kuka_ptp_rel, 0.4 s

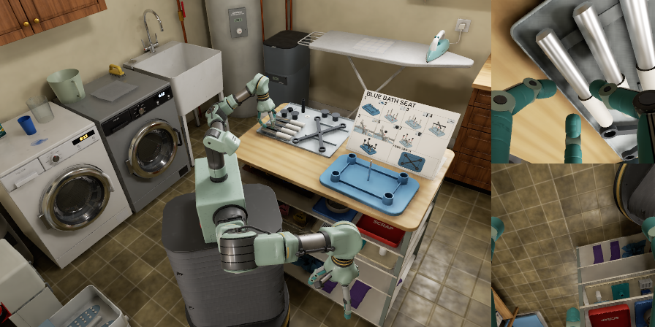R joints 2 134 -6 110 -75 89 74, 334 -456 963, 0 0 -100, 0 100 0, 142, tips 0 -82 147, 71 41 147, -71 41 147. L joints 125 95 -94 98 -138 145 -7, 316 568 908, 14 -14 -98, 72 70 0, 40, tips 0 28 147, 24 -14 147, -24 -14 147. Torso joints 179. Base. Camera 68 -1017 1952, 5 78 -63, 99 -13 -9

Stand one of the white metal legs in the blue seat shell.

L: GRIP(29.7)
L: SET_thumb({thumb_x 0.0, thumb_y 3.0, thumb_z 0.0})
L: SET_index({index_x -8.2, index_y 5.3, index_z -0.1})
L: SET_middle({middle_x 8.1, middle_y 4.4, middle_z -0.3})
